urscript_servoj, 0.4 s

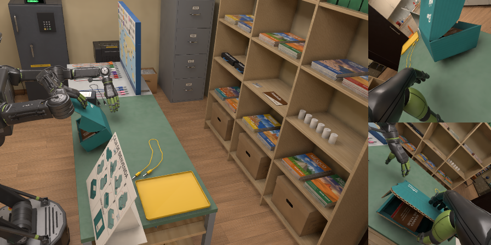R joints 102 21 -85 126 63 -101 99, 401 -9 1073, 8 0 -100, 100 2 8, 75, tips 15 4 125, 21 94 125, 4 95 125, -13 92 122, -27 91 108. L joints 74 28 -60 42 103 -81 -83, 620 210 930, 9 -5 -99, -2 100 -5, 96, tips 15 12 123, 21 -106 124, 4 -106 125, -12 -107 122, -28 -102 103. Torso joints 426. Base. Camera 372 -1543 1899, 34 78 -52, 93 -36 7
servoj([1.7777, 0.3639, -1.4755, 2.1919, 1.1079, -1.7558, 1.7363]) # right
rq_move(55) # right
set_thumb([0.015, 0.004, 0.125]) # right
set_index([0.021, 0.094, 0.125]) # right
set_middle([0.004, 0.095, 0.125]) # right
set_ring([-0.013, 0.092, 0.122]) # right
set_little([-0.027, 0.091, 0.108]) # right
servoj([1.2874, 0.4923, -1.0504, 0.7362, 1.7936, -1.4217, -1.4431]) # left
rq_move(0) # left
set_thumb([0.015, 0.012, 0.123]) # left
set_index([0.021, -0.106, 0.124]) # left
set_middle([0.004, -0.106, 0.125]) # left
set_ring([-0.012, -0.107, 0.122]) # left
set_little([-0.028, -0.102, 0.103]) # left
set_torso([0.426])
set_base([0.000, 0.000, 0.0000])

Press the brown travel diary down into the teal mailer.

servoj([1.7636, 0.3734, -1.4333, 1.9739, 1.2194, -1.6894, 1.5303]) # right
rq_move(61) # right
set_thumb([0.015, 0.003, 0.125]) # right
set_index([0.020, 0.090, 0.126]) # right
set_middle([0.004, 0.093, 0.125]) # right
set_little([-0.027, 0.089, 0.109]) # right
servoj([1.2863, 0.4948, -1.0501, 0.7412, 1.7938, -1.4210, -1.4411]) # left
rq_move(1) # left
set_middle([0.004, -0.107, 0.126]) # left
set_ring([-0.013, -0.108, 0.121]) # left
set_little([-0.028, -0.105, 0.102]) # left
set_base([0.000, 0.000, -0.0001])
